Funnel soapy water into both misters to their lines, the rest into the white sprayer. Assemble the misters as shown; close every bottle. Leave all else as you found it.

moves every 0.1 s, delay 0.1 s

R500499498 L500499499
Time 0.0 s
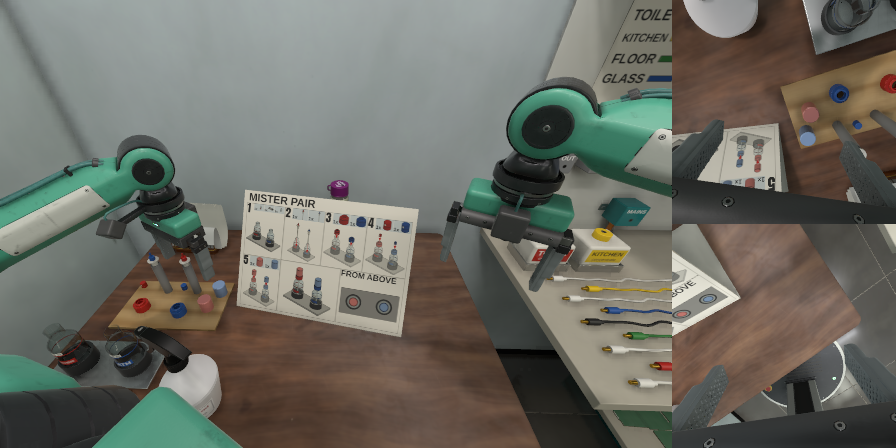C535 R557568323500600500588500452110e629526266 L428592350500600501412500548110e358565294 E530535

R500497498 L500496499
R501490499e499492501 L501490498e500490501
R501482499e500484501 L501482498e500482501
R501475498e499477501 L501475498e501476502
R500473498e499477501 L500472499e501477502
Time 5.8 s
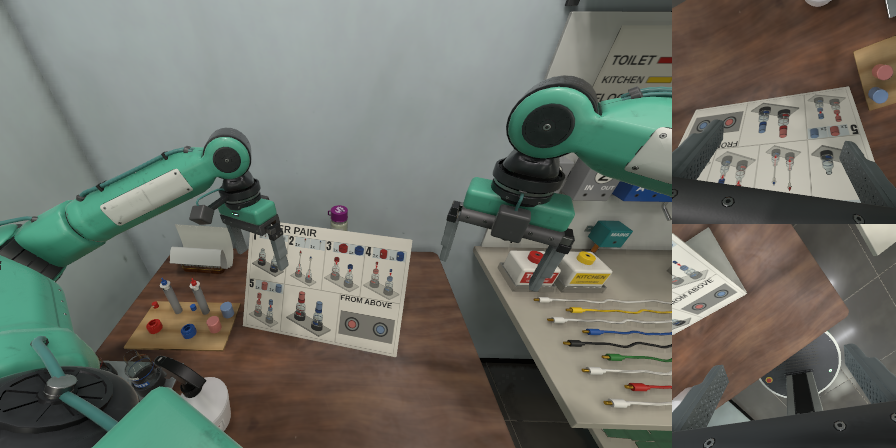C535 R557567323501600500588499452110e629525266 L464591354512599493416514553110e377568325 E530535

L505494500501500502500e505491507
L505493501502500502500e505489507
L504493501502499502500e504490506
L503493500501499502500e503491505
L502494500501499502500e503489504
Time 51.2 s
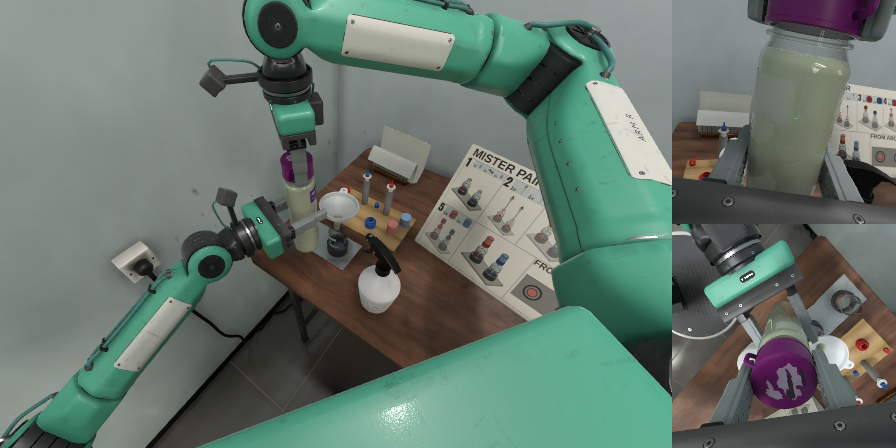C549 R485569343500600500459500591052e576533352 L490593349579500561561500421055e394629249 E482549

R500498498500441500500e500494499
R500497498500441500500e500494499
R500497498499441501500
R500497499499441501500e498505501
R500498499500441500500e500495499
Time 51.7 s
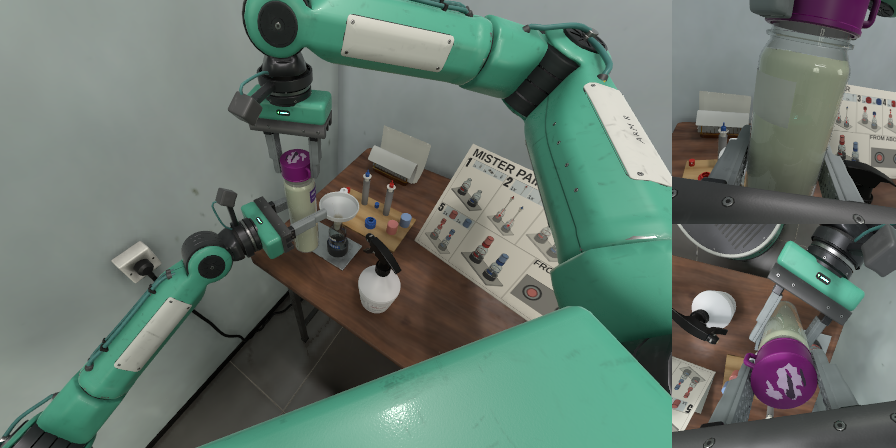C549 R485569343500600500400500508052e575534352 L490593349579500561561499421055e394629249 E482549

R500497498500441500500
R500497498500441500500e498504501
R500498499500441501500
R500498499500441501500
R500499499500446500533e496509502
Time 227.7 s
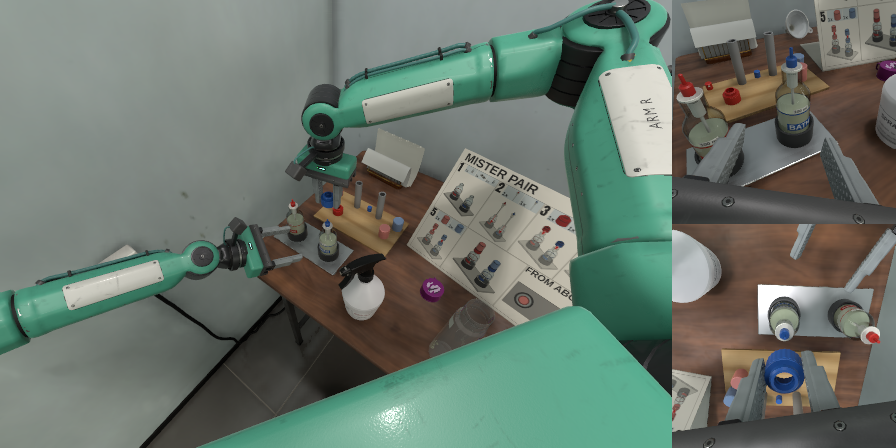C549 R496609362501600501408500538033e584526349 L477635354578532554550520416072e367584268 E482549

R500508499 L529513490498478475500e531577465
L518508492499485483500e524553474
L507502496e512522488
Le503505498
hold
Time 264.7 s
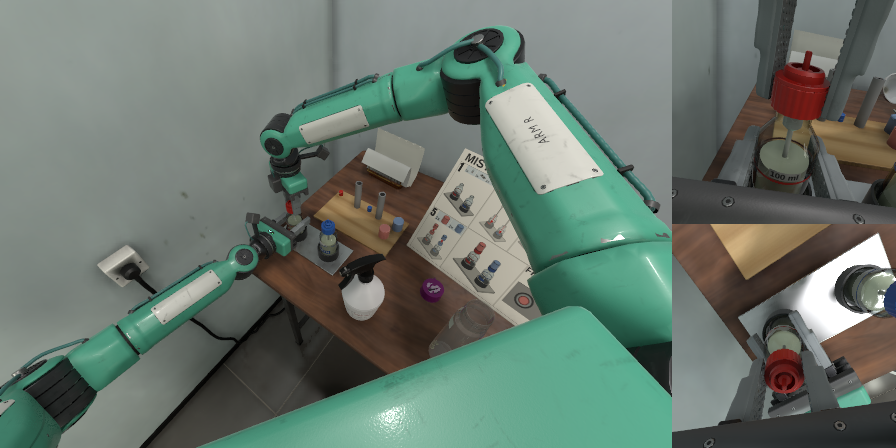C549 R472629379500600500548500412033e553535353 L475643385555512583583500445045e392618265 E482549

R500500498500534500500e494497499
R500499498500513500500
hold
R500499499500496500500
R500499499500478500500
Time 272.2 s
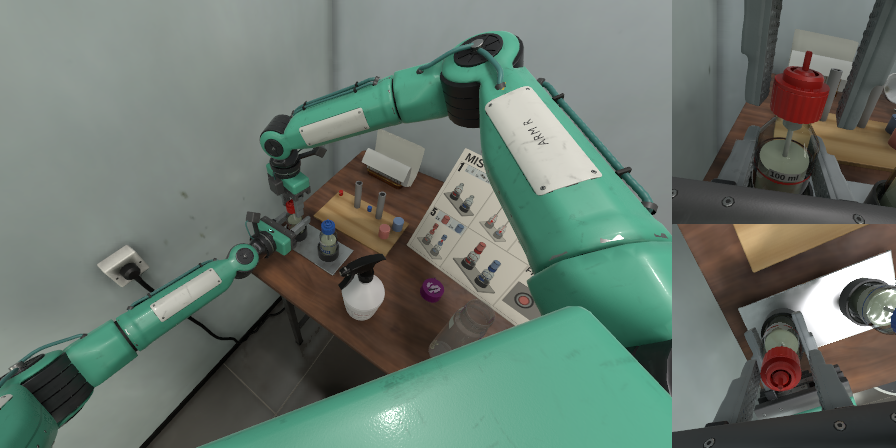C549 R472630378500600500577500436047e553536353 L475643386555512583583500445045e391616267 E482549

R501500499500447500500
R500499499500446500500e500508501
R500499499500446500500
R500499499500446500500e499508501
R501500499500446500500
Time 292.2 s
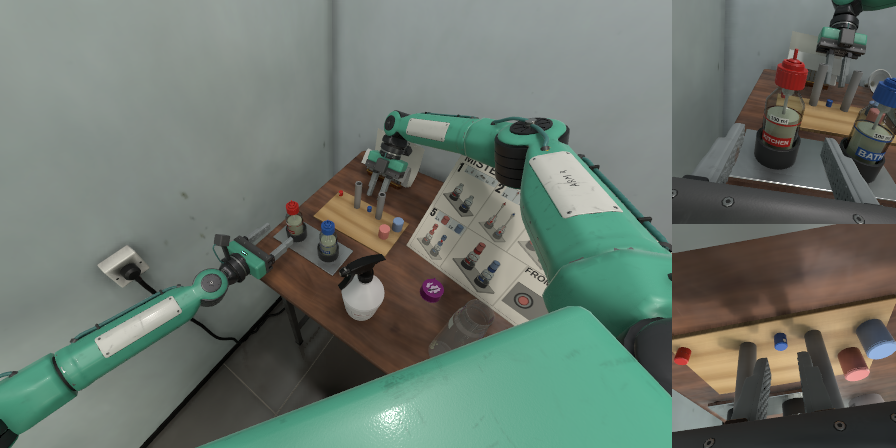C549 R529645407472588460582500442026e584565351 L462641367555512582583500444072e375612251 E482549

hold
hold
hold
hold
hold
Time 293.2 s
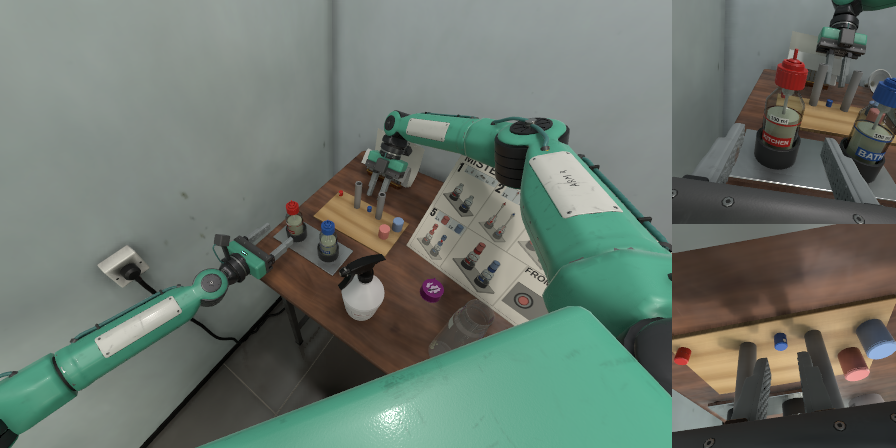C549 R529645407472588460582500442026e584565351 L462641367555512582583500444072e375612251 E482549

hold
hold
hold
hold
hold
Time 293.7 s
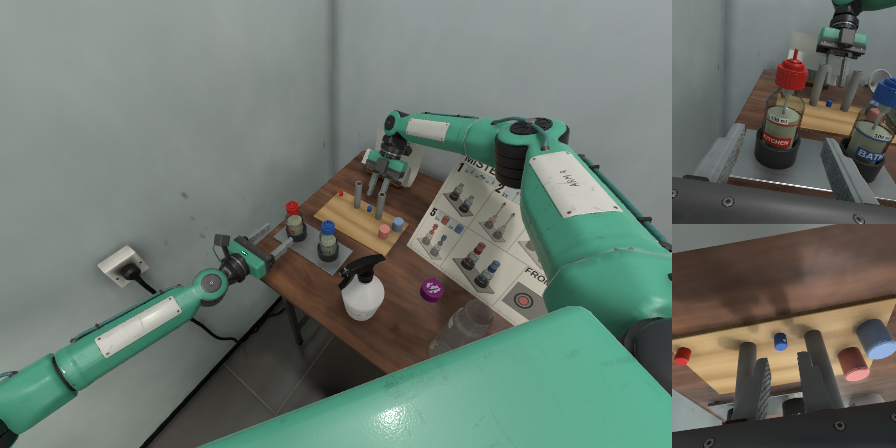C549 R529645407472588460582500442026e584565351 L462641367555512582583500444072e375612251 E482549

hold
R496511496
R492523493
R491526491
R493520491501500500500
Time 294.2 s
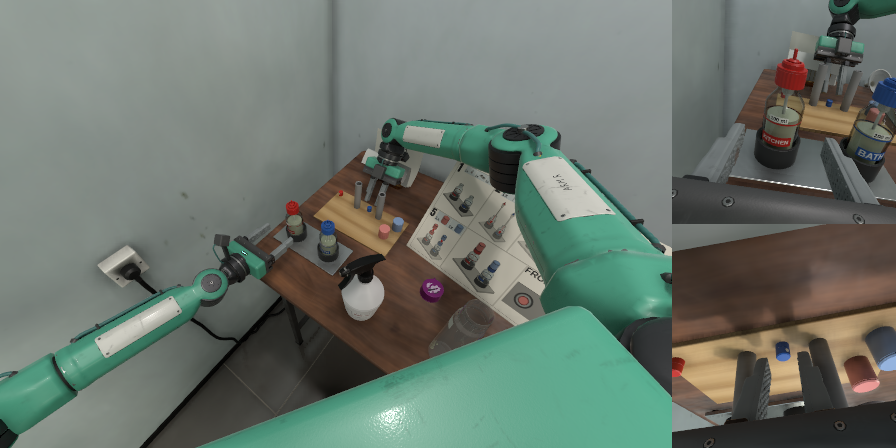C549 R527652406472587460582500442026e582568351 L462641367555512582583500444072e375612251 E482549

R496511493
R499504496
hold
R499499499500500500474
hold
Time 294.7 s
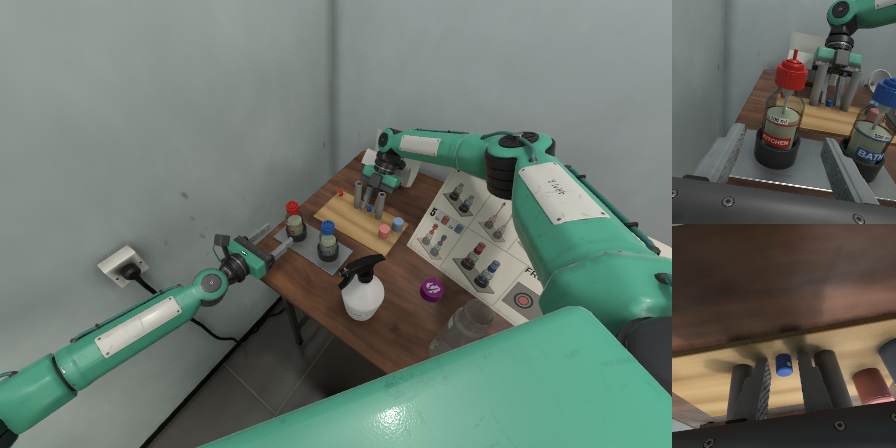C549 R525656404472588461582500442026e582571350 L462641367555512582583500444072e375612251 E482549

hold
hold
R501496498
R501481499e502487502
R501464501
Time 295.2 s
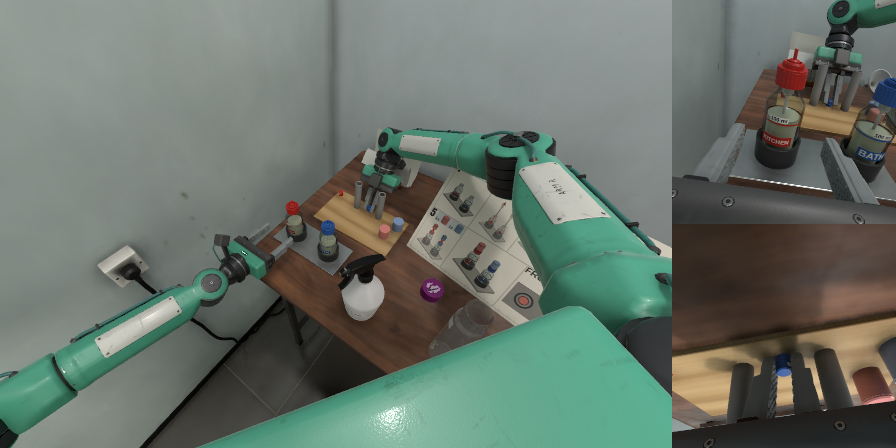C549 R526655404472588461582500442014e582571350 L462641367555512582583500444072e375612251 E482549

R501454502
R501454500
R499456498
R496459494e507480500
R487465482e509479499
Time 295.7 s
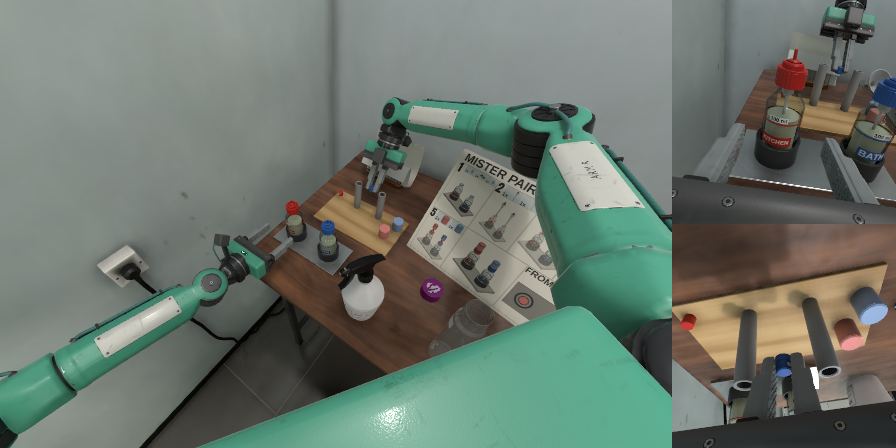C549 R526633405472588461581500442014e588559350 L462640367555512582583500444072e375612251 E482549

R479473470e512483497
R472479462e511487496
R470480459e508488497
R468481457e503488499
R468481457e503489498
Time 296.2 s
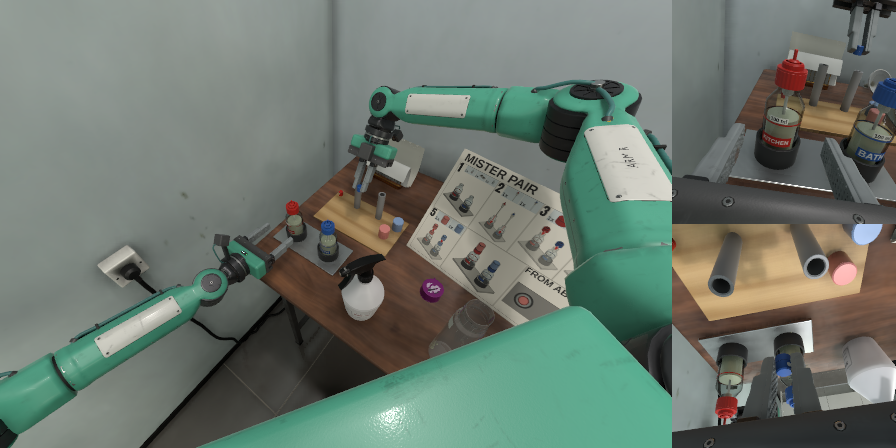C549 R514620388473588461582500442014e595549348 L462640367555512582583500444072e375612252 E482549

R468482457e499491500
R468482457e496491501
R468481457e493489502
R470482459e493491502
R482488475e494496502
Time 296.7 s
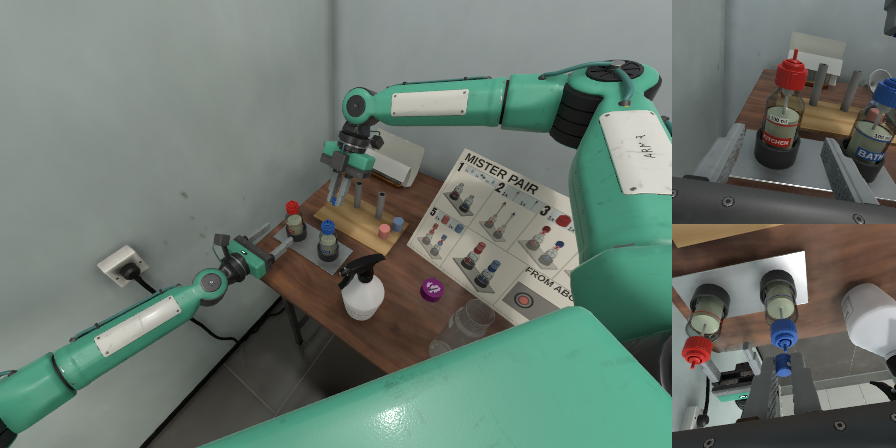C549 R498611365473588461582500442014e595542348 L462640367555512582583500444072e375612252 E482549

R494496490e497499501
Re497500501
hold
hold
hold
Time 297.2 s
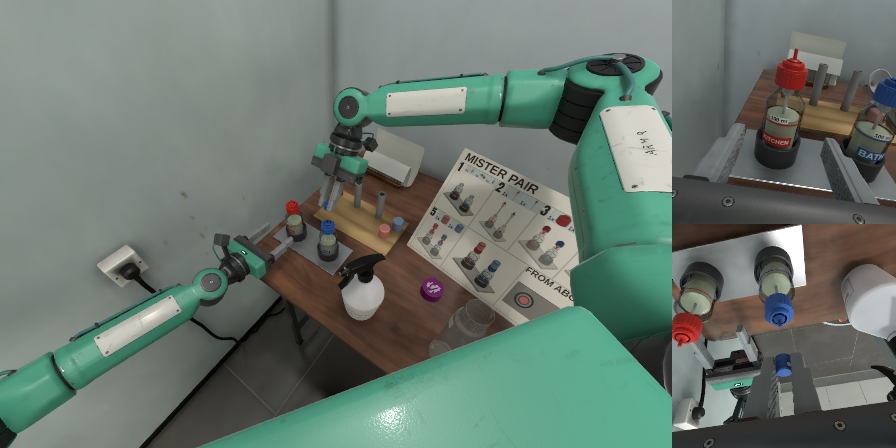C549 R495609361473588461582500442014e594540348 L462640367555512582583500444072e375612252 E482549

hold
R500499500
hold
hold
hold
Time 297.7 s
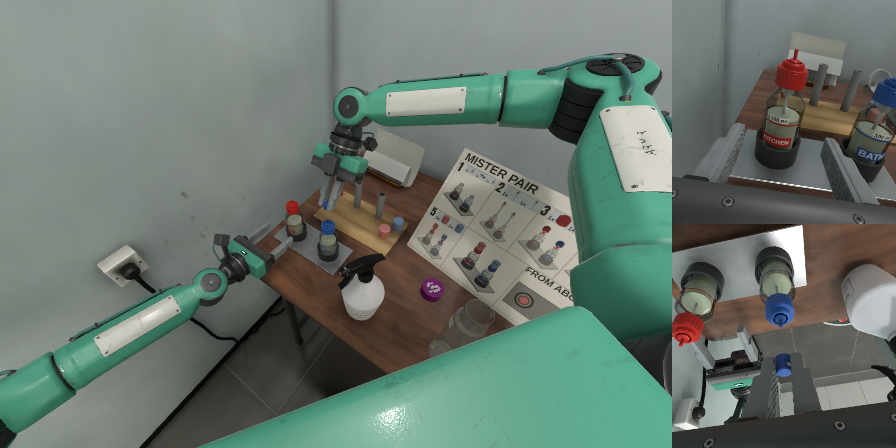C549 R495609361473588461582500442014e594540348 L462640367555512582583500444072e375612252 E482549

hold
hold
hold
hold
hold
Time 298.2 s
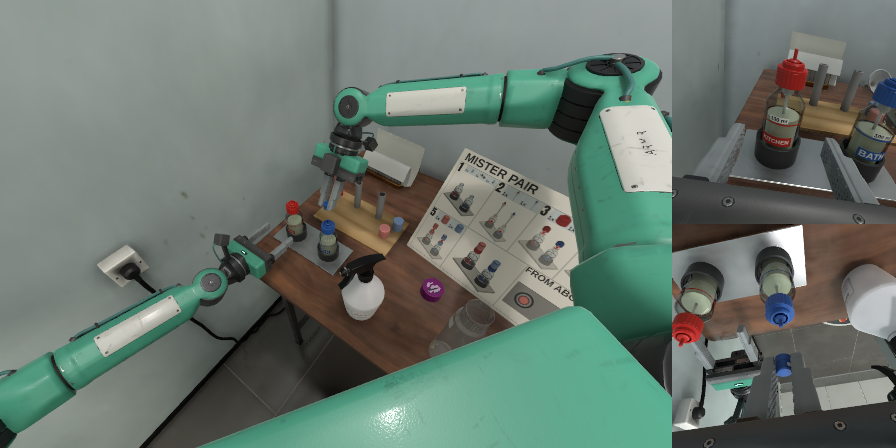C549 R495609361473588461582500442014e594540348 L462640367555512582583500444072e375612252 E482549

hold
hold
hold
hold
hold
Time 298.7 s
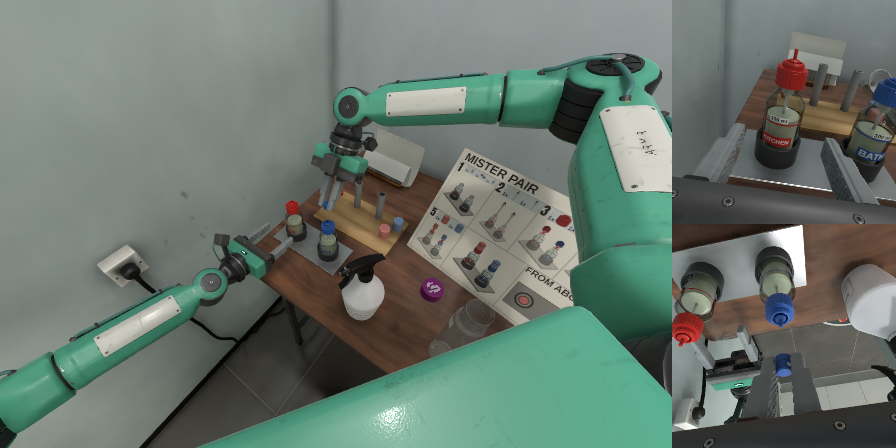C549 R495609361473588461582500442014e594540348 L462640367555512582583500444072e375612252 E482549

hold
hold
hold
hold
hold
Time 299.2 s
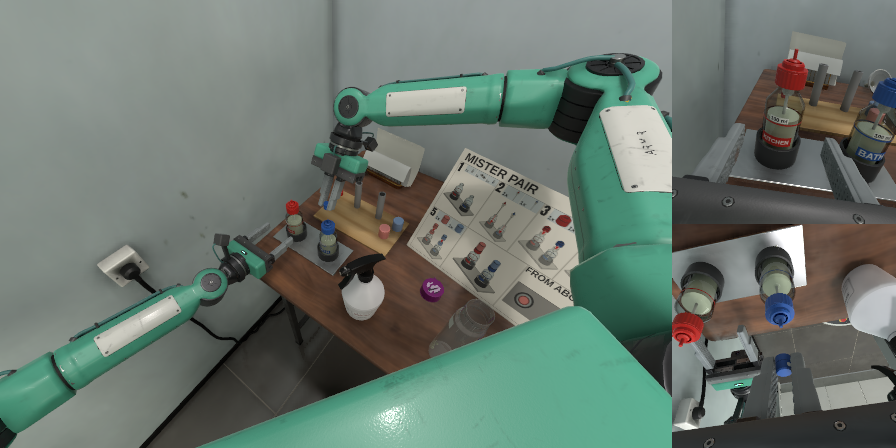C549 R495609361473588461582500442014e594540348 L462640367555512582583500444072e375612252 E482549

hold
hold
hold
hold
hold
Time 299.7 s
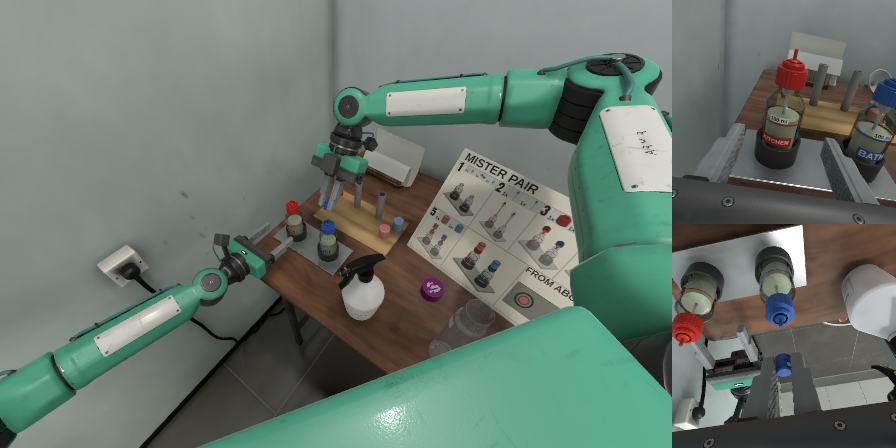C549 R495609361473588461582500442014e594540348 L462640367555512582583500444072e375612252 E482549

hold
hold
hold
hold
hold
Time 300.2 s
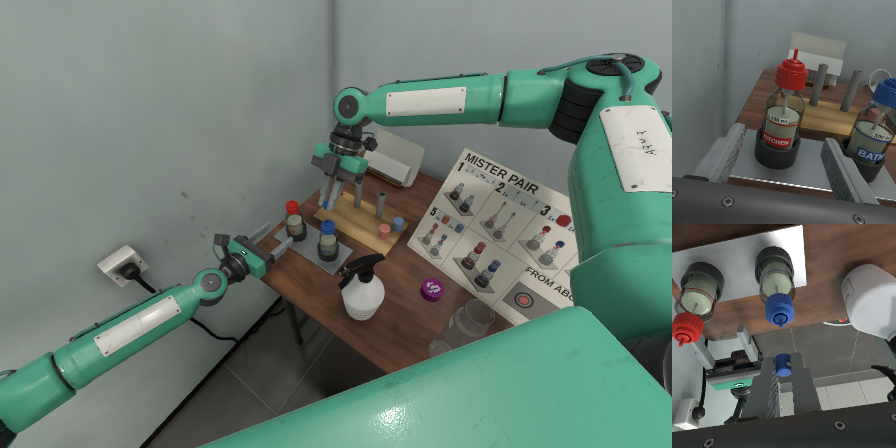C549 R495609361473588461582500442014e594540348 L462640367555512582583500444072e375612252 E482549

hold
hold
hold
hold
hold
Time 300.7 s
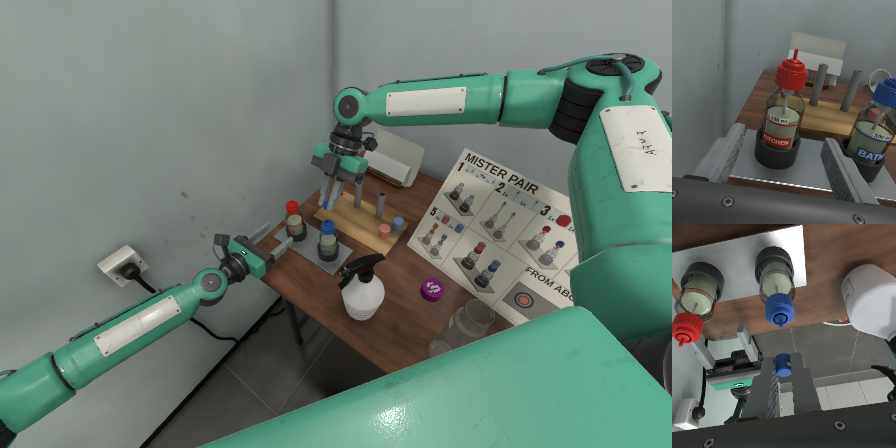C549 R495609361473588461582500442014e594540348 L462640367555512582583500444072e375612252 E482549

hold
hold
hold
hold
hold
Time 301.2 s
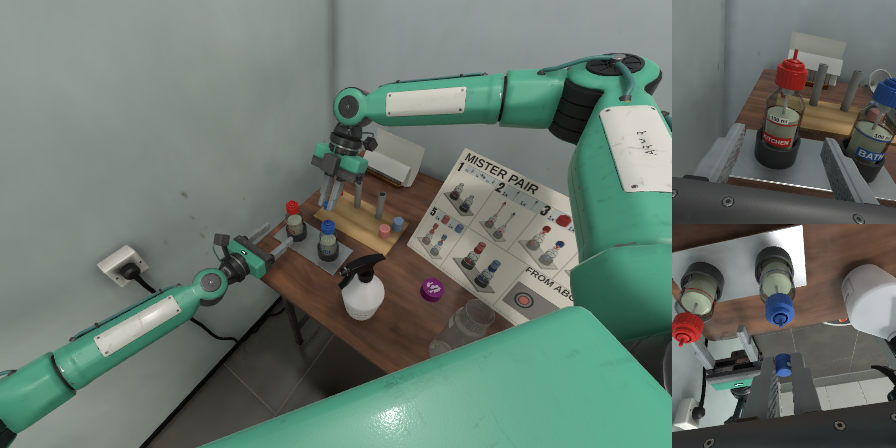C549 R495609361473588461582500442014e594540348 L462640367555512582583500444072e375612252 E482549

hold
hold
hold
hold
hold
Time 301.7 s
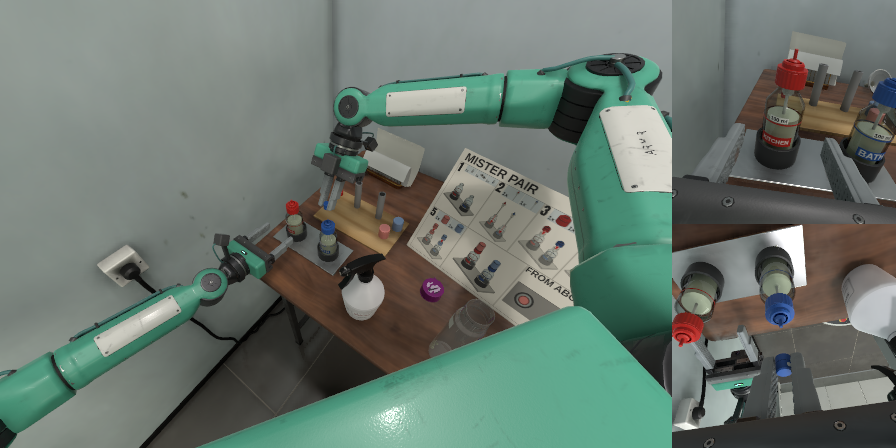C549 R495609361473588461582500442014e594540348 L462640367555512582583500444072e375612252 E482549

hold
hold
hold
hold
hold
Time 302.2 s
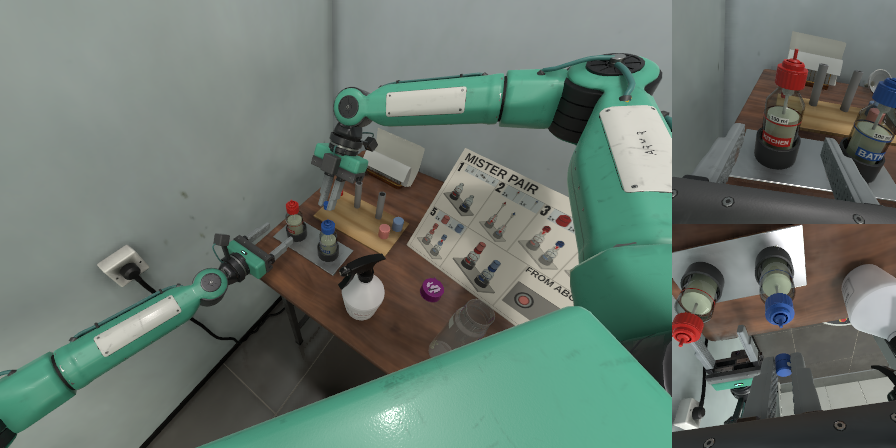C549 R495609361473588461582500442014e594540348 L462640367555512582583500444072e375612252 E482549

hold
hold
hold
hold
hold
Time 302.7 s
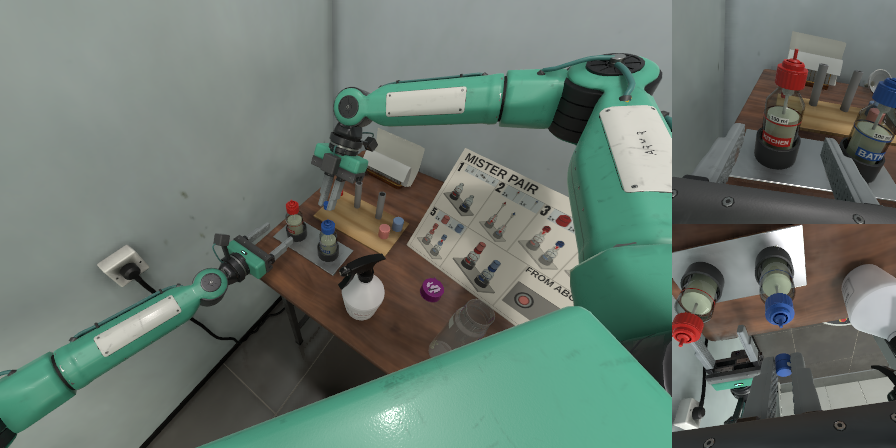C549 R495609361473588461582500442014e594540348 L462640367555512582583500444072e375612252 E482549

hold
hold
hold
hold
hold
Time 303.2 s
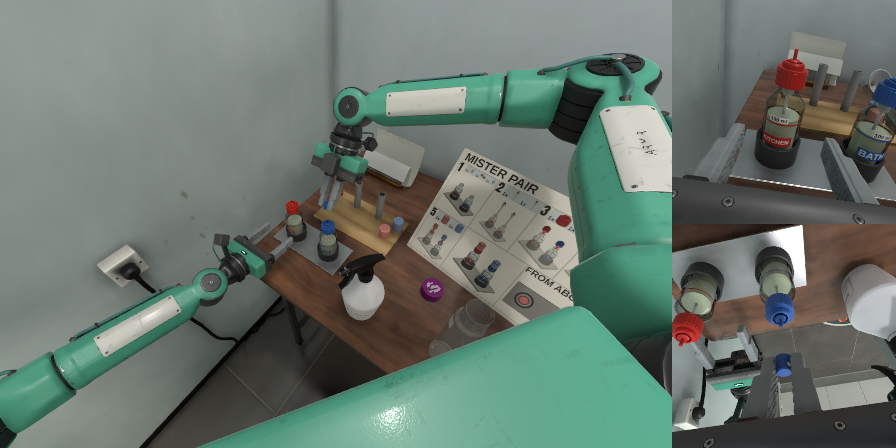C549 R495609361473588461582500442014e594540348 L462640367555512582583500444072e375612252 E482549

hold
hold
hold
R500501499
R499508499
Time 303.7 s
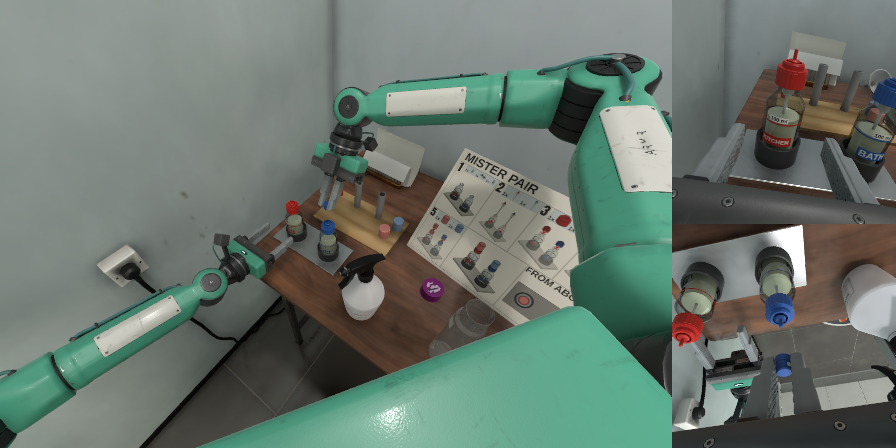C549 R495609361473588461582500442014e594540348 L462640367555512582583500444072e375612252 E482549

R499515499
R499517499
R500515499
R501512499
R501510499
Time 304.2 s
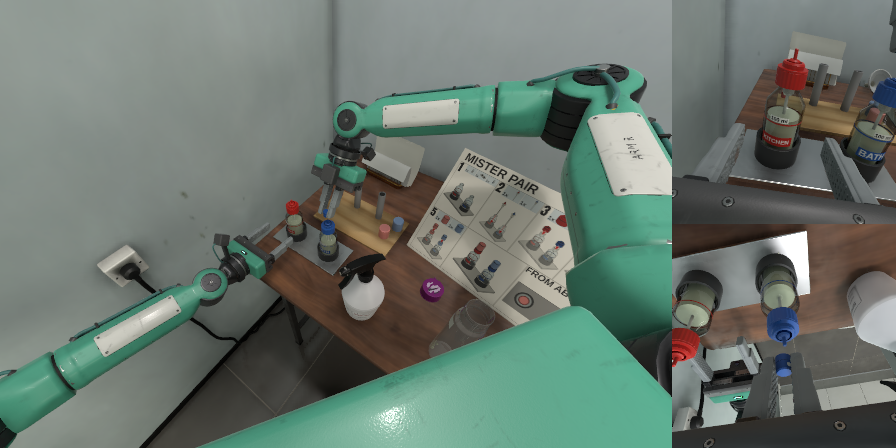C549 R495617361473588461582500442014e593544349 L462640367555512582583500444072e375612252 E482549

R501507499
R501506499
R501505499
R500503499
hold
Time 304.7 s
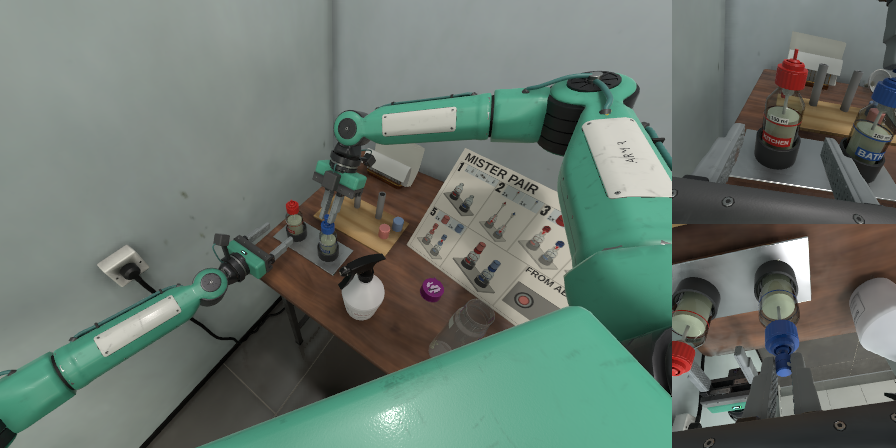C549 R495621361473588461582500442014e593546349 L462640367555512582583500444072e375612252 E482549

hold
R500500499
hold
hold
R500503499
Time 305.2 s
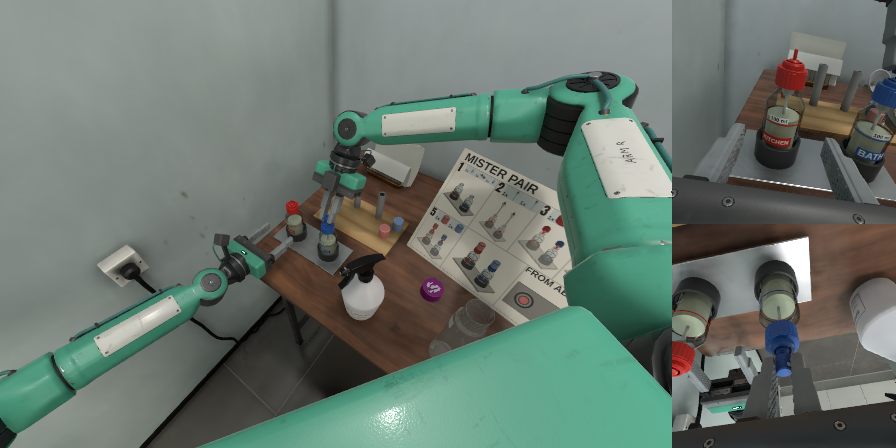C549 R495621361473588461582500442014e593546349 L462640367555512582583500444072e375612252 E482549

R500507499
R500510498
R500514498e495505502
R499517498e494504502
R499518497
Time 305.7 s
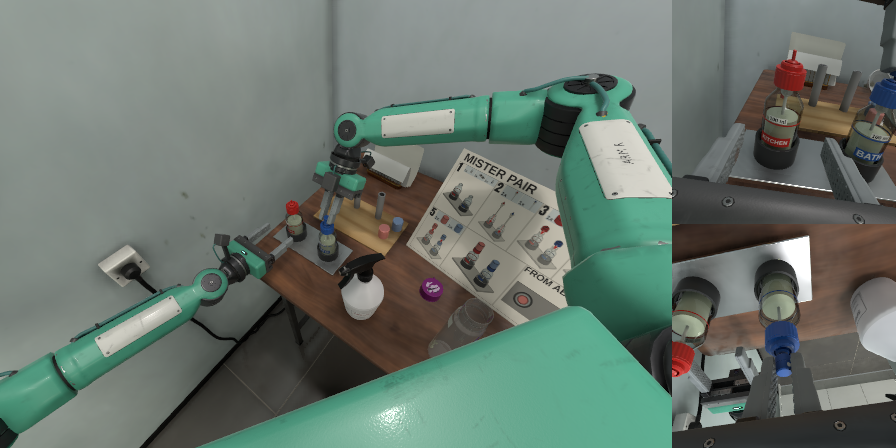C549 R494622362472587461582500442014e592547350 L462640367555512583583500444072e375612253 E482549

R500511498
R501502499
R501495499
R500489499
R500488499
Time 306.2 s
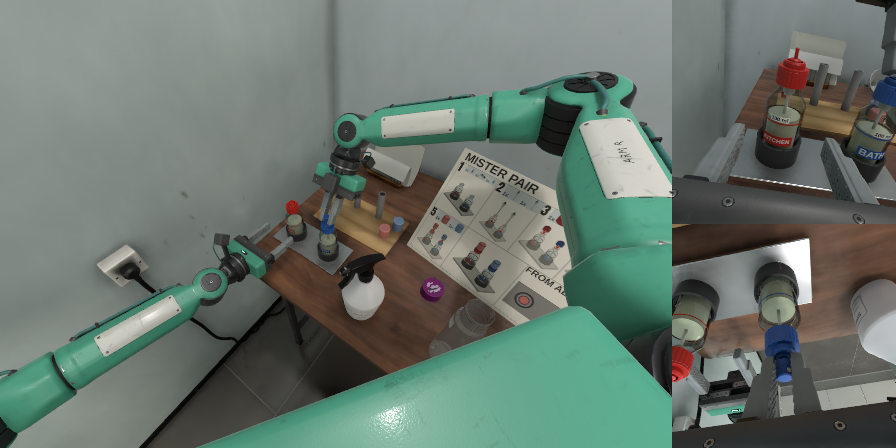C549 R495621361473588461582500442014e592547349 L462640367555512582583500444072e375612252 E482549

hold
hold
hold
hold
hold
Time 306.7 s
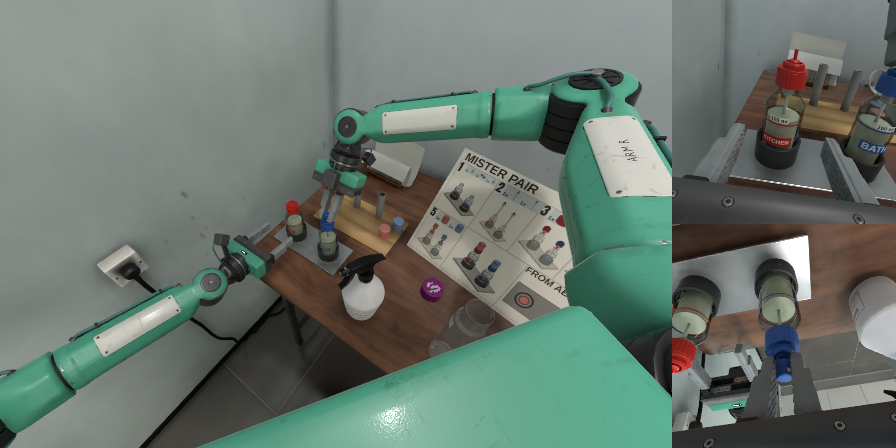C549 R495620361473588461582500442014e593545349 L462640367555512582583500444072e375612252 E482549

hold
hold
hold
hold
hold
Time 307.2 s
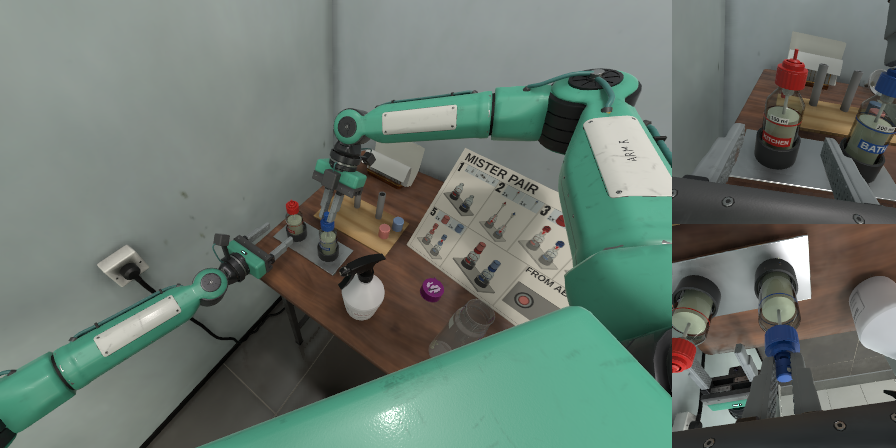C549 R495620361473588461582500442014e593545349 L462640367555512582583500444072e375612252 E482549

hold
hold
hold
hold
hold
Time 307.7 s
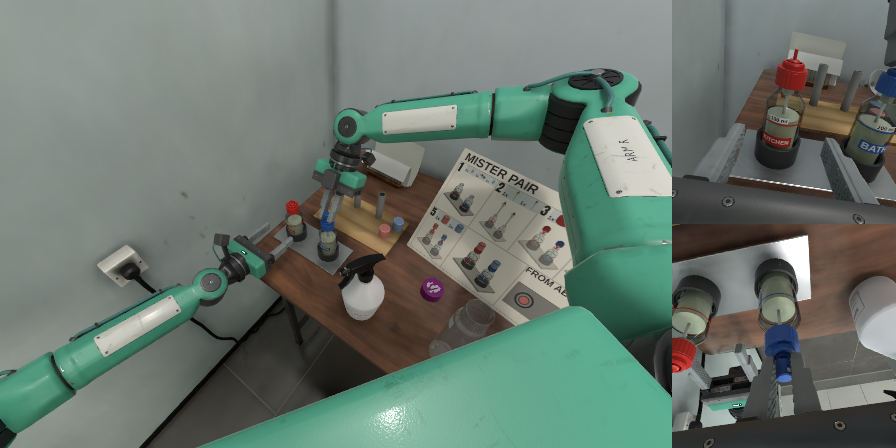C549 R495620361473588461582500442014e593545349 L462640367555512582583500444072e375612252 E482549

hold
hold
hold
hold
hold
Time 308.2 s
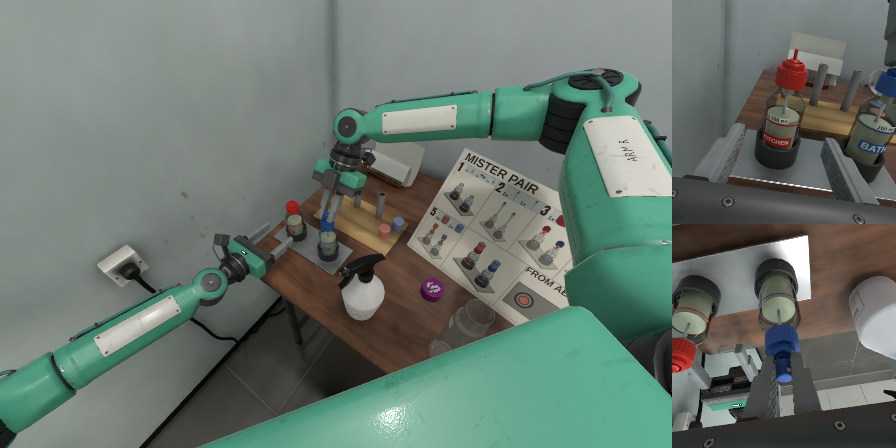C549 R495620361473588461582500442014e593545349 L462640367555512582583500444072e375612252 E482549

R500499499
R500502499
R500505499
R501506499
R501506499500500500516
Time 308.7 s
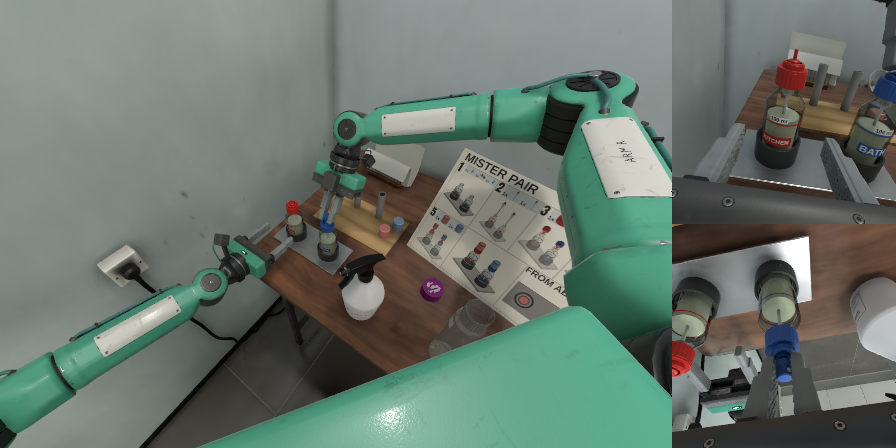C549 R495621361473588461582500442014e593546349 L462640367555512582583500444072e375612252 E482549

hold
hold
hold
R500497500
R500486503
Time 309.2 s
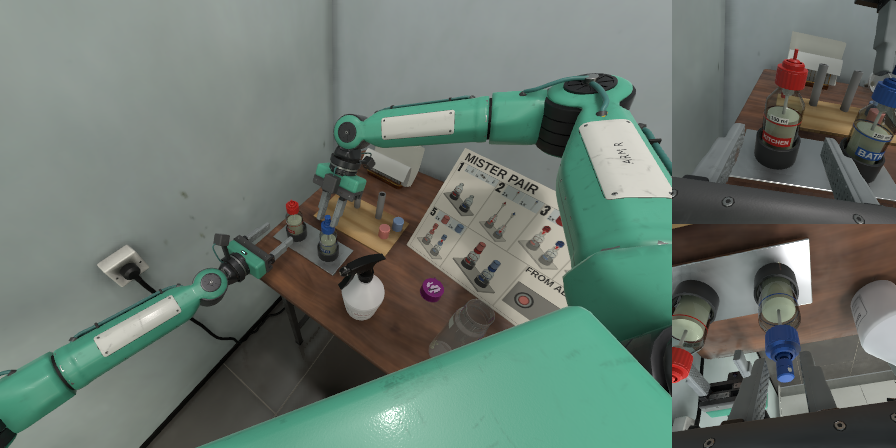C549 R495622361473588461582500442030e593547349 L462640367555512582583500444072e375612252 E482549

R501477509501499500508
R504482523505493499500e490490503
R507495537510487497500e480490506
R509503548513483495500
R510507552514482495500
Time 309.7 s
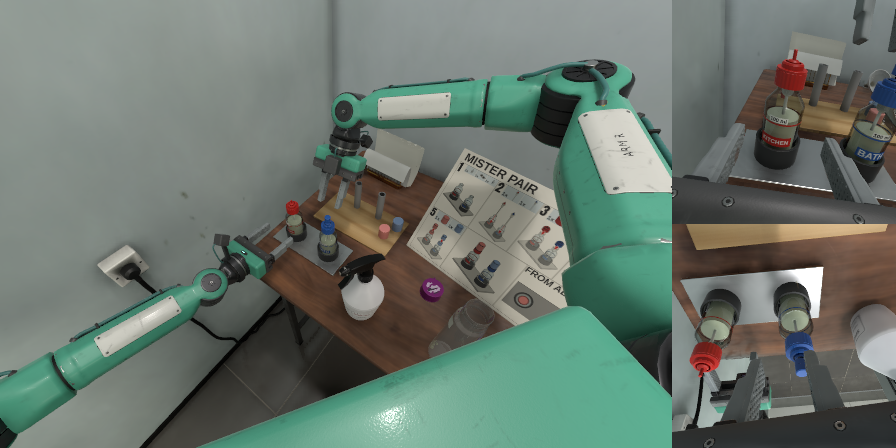C549 R497617374479592466588503453038e589543350 L462640367555512582583500444072e375612252 E482549

R510509554514483496500
R510509555514483496500
R510509555514482495500e468506507
R510509555514482495500e467504506
R509510554514483495500
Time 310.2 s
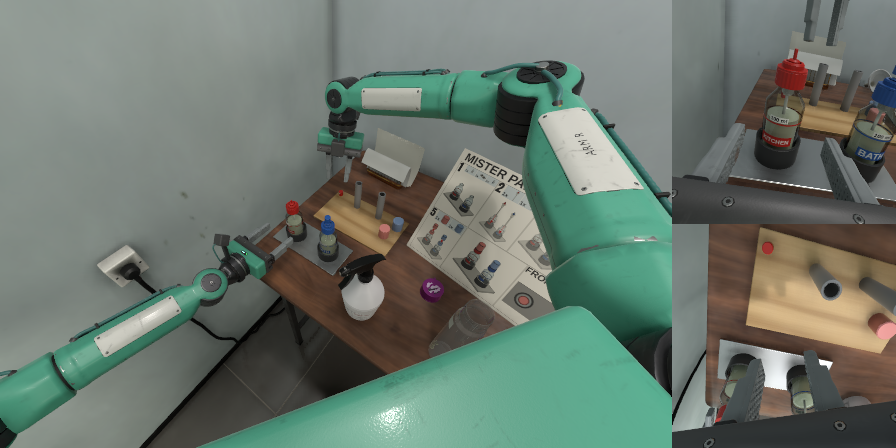C549 R501621403494599485599504484038e576545353 L462640367555512582583500444072e375612252 E482549

R508514548513484496500
R506527532509489497500
R504541516
R501550505e481531499
R501549500e484530498
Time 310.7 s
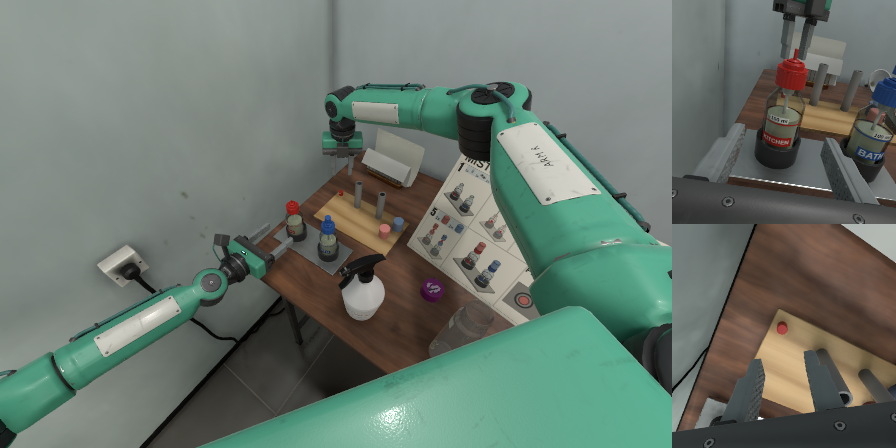C549 R504636421500600499600500503038e564552354 L462640367555512582583500444072e375612252 E482549

R500532498e488520498
hold
hold
hold
R500499499
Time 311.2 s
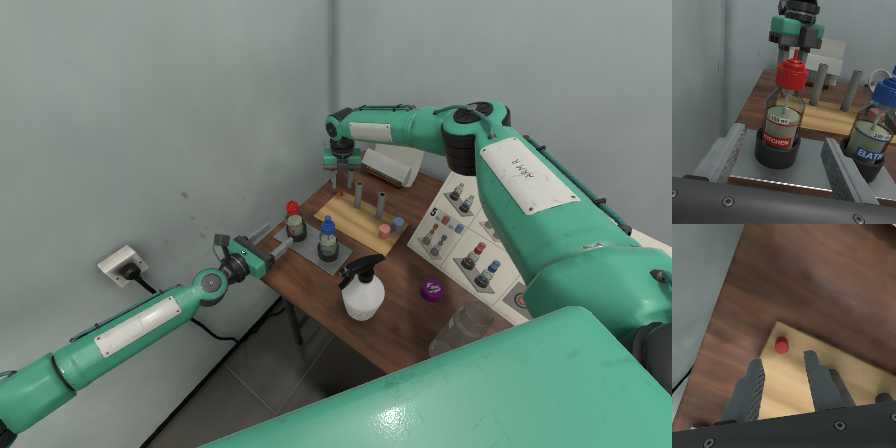C549 R504647421500600500600500503038e560560354 L462640367555512582583500444072e375612252 E482549

hold
hold
hold
R500510501501499500500
R499520503
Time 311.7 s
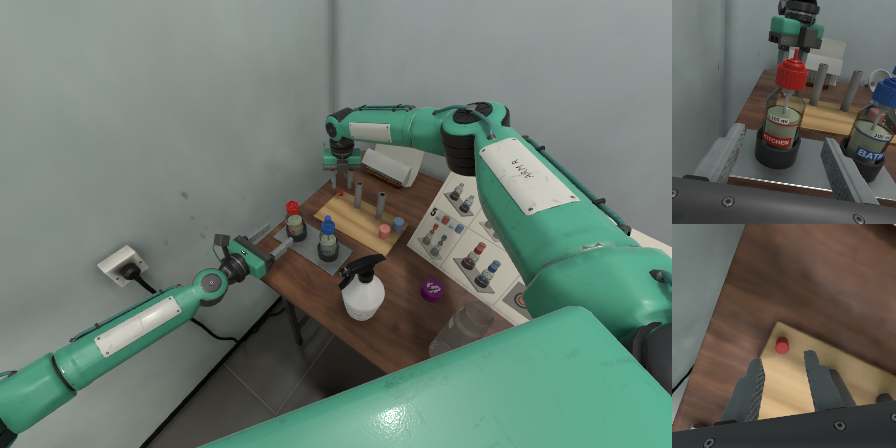C549 R504647421500600500600500503038e560560354 L462640367555512582583500444072e375612252 E482549

R499524502
R500518501
R500510499
R501504499
hold
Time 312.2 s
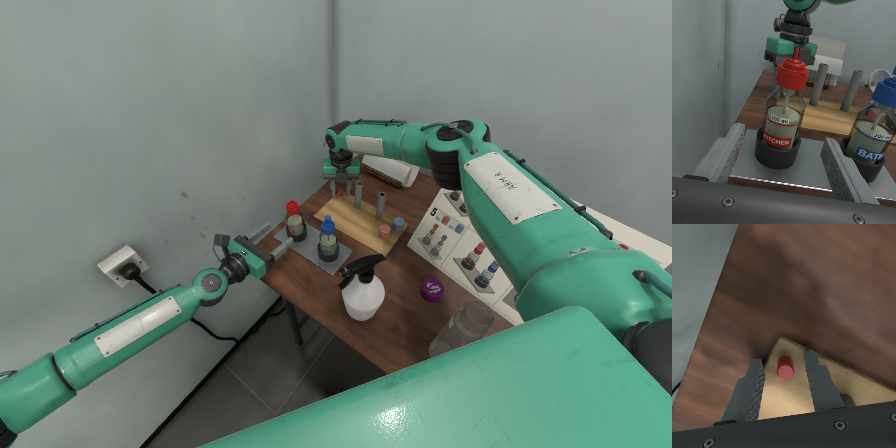C549 R503657422500600500600500504038e556567353 L463640367555512582583500444072e375612252 E482549

hold
hold
R500498498500500500462
hold
hold
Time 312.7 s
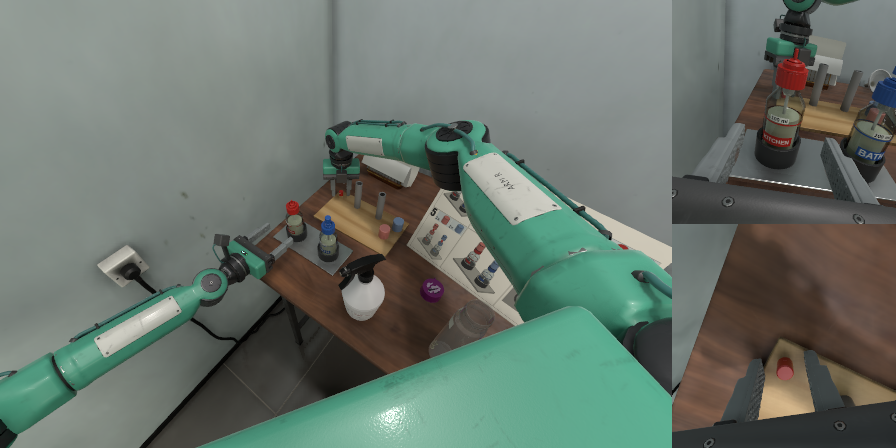C549 R503657422500600500600500504027e555568353 L462640367555512582583500444072e375612252 E482549

hold
hold
R500499499
R499492498
R498481495
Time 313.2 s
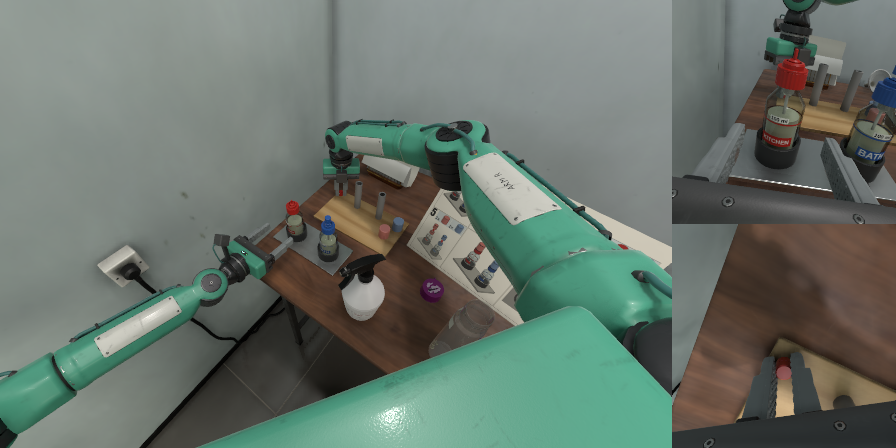C549 R503657423500600500600500504014e555568353 L462640367555512582583500444072e375612252 E482549

R493471489
R486467479e510474503
R479467471
R476467467
R474467465
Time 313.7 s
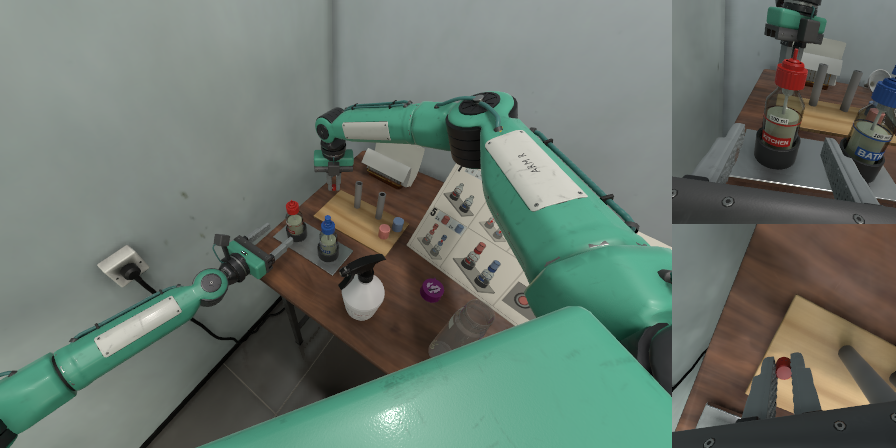C549 R496642413500600501600500504014e561556354 L463640367555512582583500444072e375612252 E482549

R474467465
R474467464e496478500
R473467464e494477499
R473466464e491478499
R474467464e491479498
